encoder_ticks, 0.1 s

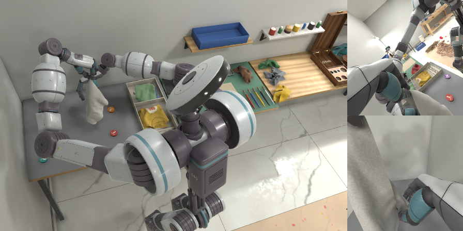R joints 82 17 -75 61 111 -57 -16, 766 133 176, -48 35 -81, 58 82 1, 33, tips 22 31 153, 30 85 154, 5 84 154. L joints 76 30 -36 83 104 -101 -67, 708 116 392, 1 -23 -97, 40 89 -21, 0, tips 20 -47 154, 30 -63 155, 6 -60 153. Torso joints 524. Base. Camera -381 511 1531, 45 -42 -78, -58 -81 10
2984,2239,1198,2739,3308,1395,1867,33,22,31,153,30,85,154,5,84,154,2911,2395,1642,2996,3229,905,1282,0,20,-47,154,30,-63,155,6,-60,153,524,0,0,2048

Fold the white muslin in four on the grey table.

2984,2239,1198,2739,3308,1395,1867,26,22,34,153,30,81,154,5,79,154,2911,2395,1642,2996,3229,904,1282,0,26,-81,139,28,-39,144,7,-52,149,524,0,0,2048
